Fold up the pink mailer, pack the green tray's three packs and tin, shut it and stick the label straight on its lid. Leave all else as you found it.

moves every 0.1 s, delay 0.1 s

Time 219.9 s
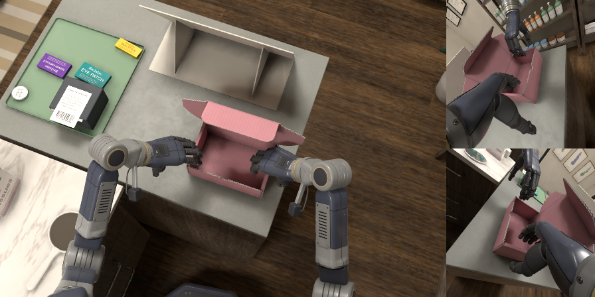C570 R526777337493600506418491556060t515510624i521584625m504584625r488585622l473584610e559770256 L460775343510599505406511467096t515512623i521394624m504393625r488394622l472395602e408776278

R522495483502517502500 L454499496501483499500
R525498482502517501500 L455499496501483499500
R526499481502518501500 L455499497501482498500
R526499481502518501500 L455499497502482498500
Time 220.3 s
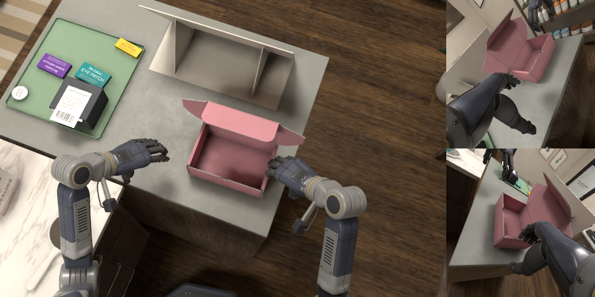C570 R536775330492599512436485575060t515509624i521584625m504584625r488585622l473587609e555776245 L440775342512599510419515443096t515512623i521394624m504393625r488394622l472395602e407780268

R525498482502517501500 L456499498502483499500
R525498482503517501500 L457498498501483499500
R525499482503517501500 L457498499501483498500
R525499482502517501500 L457499500502482498500
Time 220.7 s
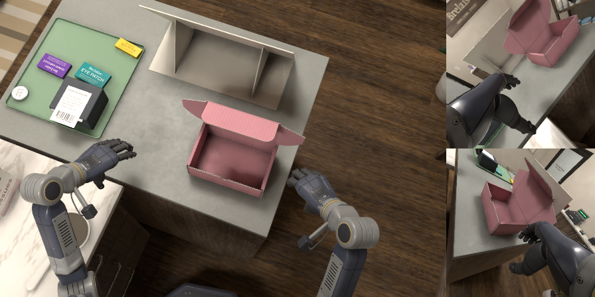C570 R547775322494598518459481589060t515509624i521584625m504584625r488585622l473587609e549781235 L421774342511598515438519424096t515512623i521394624m504393625r488394622l472395602e407782263

R525498482502517501500 L457498500502482498500
R525498482502517502500 L463498500501485499500
R526499482502518501500 L480499499500492500500
R523499484502516501500 L494500499500497500500
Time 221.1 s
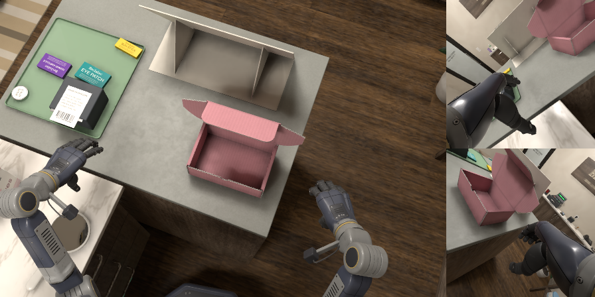C570 R559774315497597523484477596060t515509624i521584625m504584625r488585622l473587609e542784229 L404773342510598520458522412096t515512623i521394624m504393625r488394622l472395602e407782261

R513499491
R504500497500502500500
hold
hold
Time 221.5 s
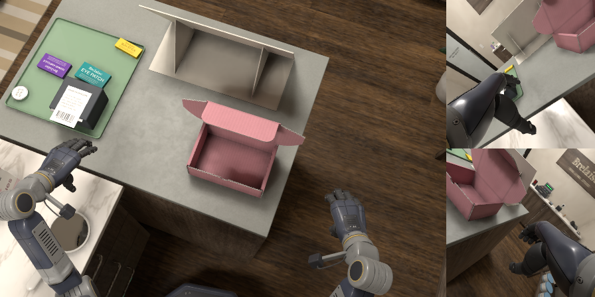C570 R563774312499597525495475597060t515509624i521584625m504584625r488585622l473587609e540784228 L403774342510598520459522411096t515512623i521394624m504393625r488394622l472395602e407782261

hold
L501499499
R499499498
R499498497
R500499498
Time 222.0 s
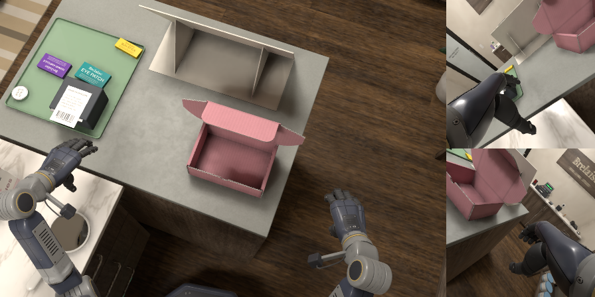C570 R563774312499597524495476597060t515509624i521584625m504584625r488585622l473587609e540784228 L404774343510598520459522411096t515512623i521394624m504393625r488394622l472395602e407782261

hold
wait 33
R500499499 L501499499
R500494499e503494499 L501494499e497495498
R500486499e502486499 L500486499e497487498
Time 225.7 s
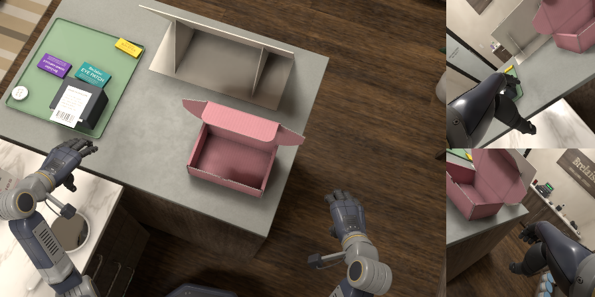C570 R563773312499597524495476597060t515509624i521584625m504584625r488585622l473587609e540784228 L404773343510598520459522411096t515512623i521394624m504393625r488394622l472395602e406781261

R500481498e500481499 L499480499e499481499
R500481498e500481500 L500481499e501481499
R500486499e500486500 L500487499e501486499
hold
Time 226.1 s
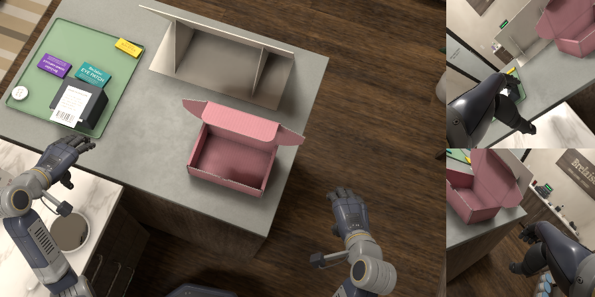C570 R563766311499597524495475597060t515509624i521584625m504584625r488585622l473587609e540776228 L404766343510598520459522412096t515512623i521394624m504393625r488394622l472395602e406774260

L500499499
hold
hold
hold
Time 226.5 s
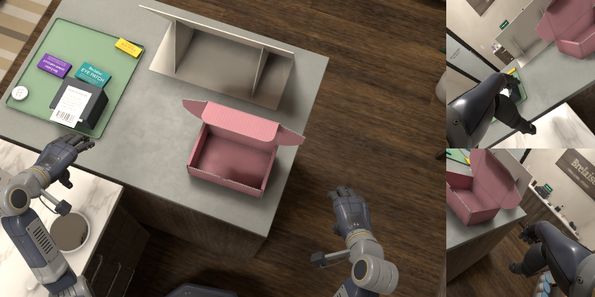C570 R563765312499597524495476597060t515509624i521584625m504584625r488585622l473587609e540776228 L404765343510598520459522411096t515512623i521394624m504393625r488394622l472395602e406774260

B502500498
B510502487
B522506471
B535508454
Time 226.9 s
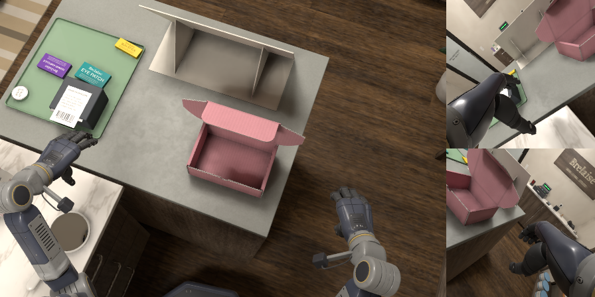C570 R567765311500597525499475597060t515509624i521584625m504584625r488585622l473587609e541776229 L409764348510597520455523413096t515512623i521394624m504393625r488394622l472395602e408774268

B544509443
B548510439
B546510442
B538508450
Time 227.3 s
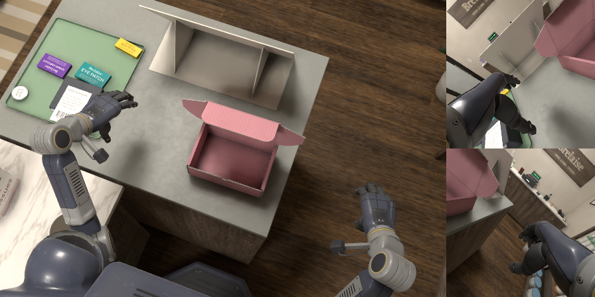C570 R583766315504597524516476596060t515509624i521584625m504584625r488585622l473587609e543776237 L434766380514598517441522422096t515512623i521394624m504393625r488394622l472395602e419774298

B527506464
B513503482
hold
hold
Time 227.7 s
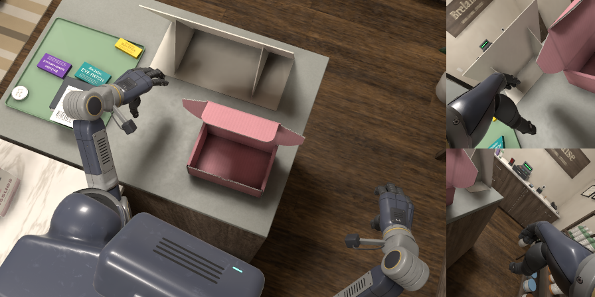C570 R590765314506597524522476594060t515509624i521584625m504584625r488585622l473587609e543776239 L446765389515598516435522427096t515512623i521394624m504393625r488394622l472395602e425774309

hold
hold
hold
hold
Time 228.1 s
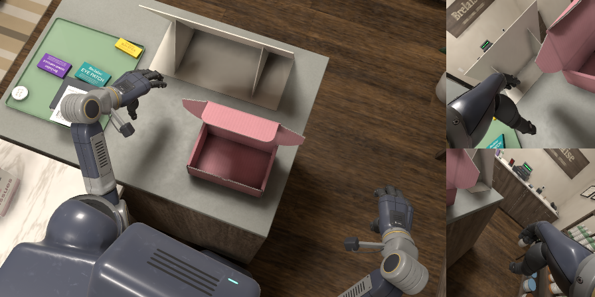C570 R589765314506597524522476594060t515509624i521584625m504584625r488585622l473587609e544776239 L445765388515598516436522427096t515512623i521394624m504393625r488394622l472395602e424774309

hold
hold
hold
hold
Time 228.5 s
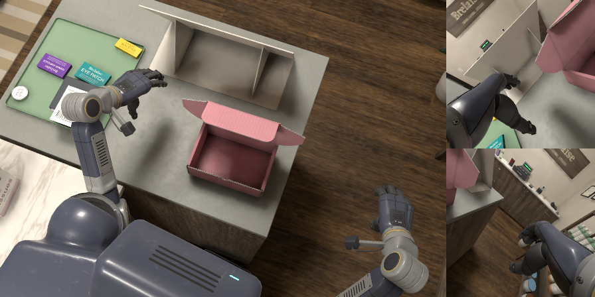C570 R589765313506597524522475594060t515509624i521584625m504584625r488585622l473587609e544776240 L445765388515598516436522427096t515512623i521394624m504393625r488394622l472395602e424774309

hold
hold
Li501500500r500508501l500502501
Li502500500m501500500r500537496l501518506
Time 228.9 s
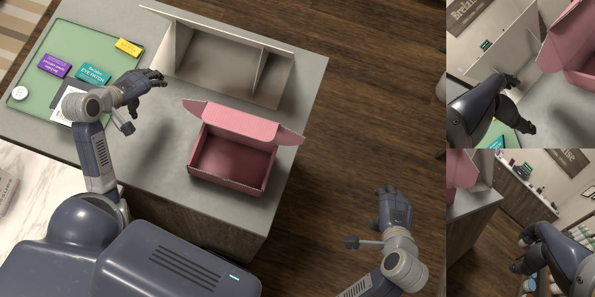C570 R589765314506597524522476594060t515509624i521584625m504584625r488585622l473587609e544776240 L445765388515598516436522427096t515512623i521394624m504393625r488395622l472396602e424774309

Lm502500500r501563471l505550499
Li502500500r502555451l507563473
Lr502529450l505545455
Lr501506474l502518460
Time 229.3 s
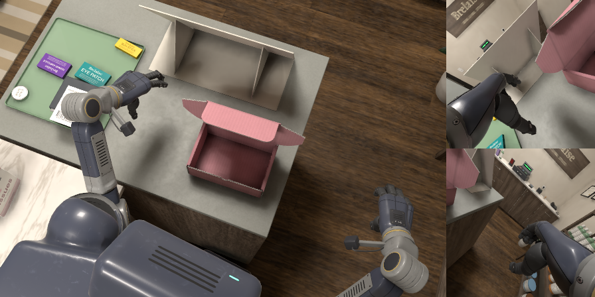C570 R589765314506597524522476594060t515509624i521584625m504584625r488585622l473587609e544776239 L445765388515598516436522427096t515512623i524395624m506393625r489460577l478461581e424774309

Ll500500481
Lr500500498l500499494
Lr500500496l501499497
hold
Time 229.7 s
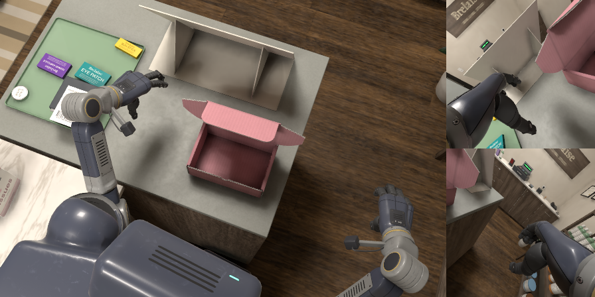C570 R589765314506597524522476594060t515509624i521584625m504584625r488585622l473587609e544776239 L445765388515598516436522427096t515512623i524395624m506393625r490460568l478461561e424774309

Lr500500498
hold
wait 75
L477499501499498501500t500489502i500510502m500510501
L455499503497495502500m500513501
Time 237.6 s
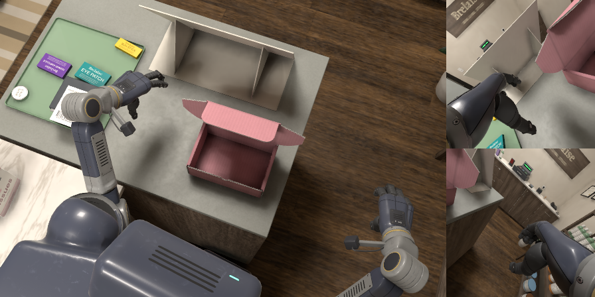C570 R590765314506597524522476594060t515509624i521584625m504584625r488585622l473587609e544776239 L442765389514598516436521426096t516511623i524396624m506395625r490460566l479461560e424773309

L445500503497494501500t499490501i500508501m500513500
L445500503497494501500t499494500i500504500m500504500
L446499503497494502500t500495500i500504500m500503500
L447499503497494503500t500499500i500501500m500501500
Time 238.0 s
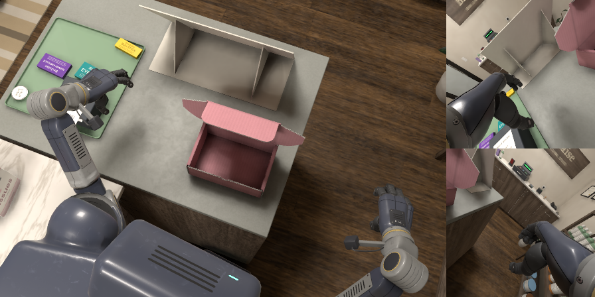C570 R589765314506597524522476594060t515509624i521584625m504584625r488585622l473587609e544776240 L418765391511599512443516419078t515499624i524406626m506406625r490460566l479461560e417770314

L448500503497494503500t500493501i500502500m500505500r500500499l500500499
L447499504497494502500t500499500i500502500m500501500l500501500
L447499503497494502500t500494500m500502500l500500499
L447499503497494503500t500502500m500499500l500500501
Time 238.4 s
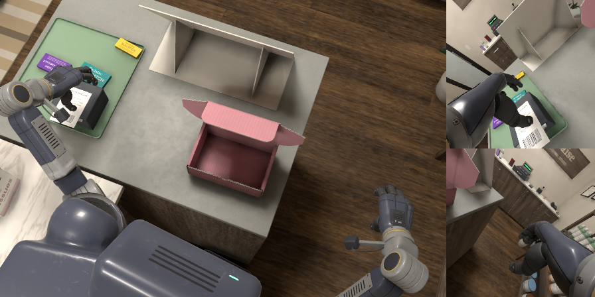C570 R589765314506597524522476594060t515509624i521584625m504584625r488585622l473587609e544776239 L394765393507599508450510414071t515496625i524408626m506409625r490460566l479461559e408765319

L447499503497494503500t500502500r500499500
L447499503497494502500
L447499503497494502500e474480506
L447499503498494503500e474478505
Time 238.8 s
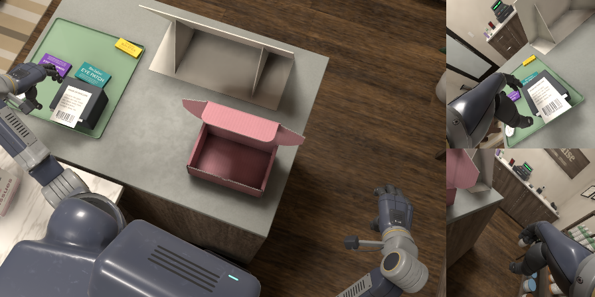C570 R589765314506597524522476594060t515509624i521584625m504584625r488585622l473587609e544776240 L371765394504600503458504410073t515497625i524409626m506409625r490460566l478461560e397756323

L448499503498494503500l500500499e475475505
L452499503498495502500e477474506
L470499501498497502500
hold
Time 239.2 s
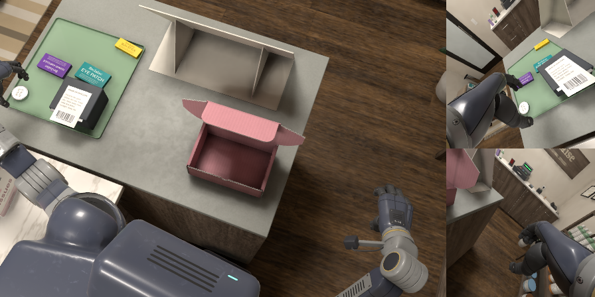C570 R589765314506597524522476594060t515509624i521584625m504584625r488585622l473587609e544776240 L351766396501600500464500407073t515497625i524409626m506409625r490459566l478461559e387746325

hold
hold
hold
hold
